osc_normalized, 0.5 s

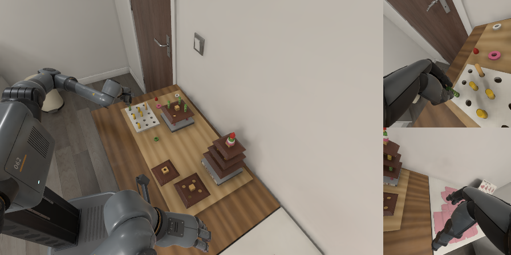R 561 -340 1095, 0 -1 -100, 96 -30 1, 96, tips 17 -13 122, 29 106 123, 6 107 125, -18 107 121. L 405 433 885, 0 2 -100, -22 -97 -2, 6, tips 16 -33 124, 24 -56 125, 6 -55 125, -13 -40 65. Base. Camera 530 -440 1664, 19 61 -77, 97 -24 5

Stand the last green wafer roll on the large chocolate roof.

[-0.001, -0.005, 0.000, 0.000, 0.000, 0.000, -1.00, 0.000, 0.000, 0.000, 0.000, 0.000, 0.000, 0.000, 0.000, 0.000, 0.000, 0.000, 0.000, 0.334, -0.235, 0.368, 0.004, -0.001, -0.162, 1.00, 0.000, 0.000, 0.000, -0.001, 0.001, -0.004, 0.000, 0.000, 0.000, -0.001, -0.008, -0.018, 0.000, 0.000, 0.000]
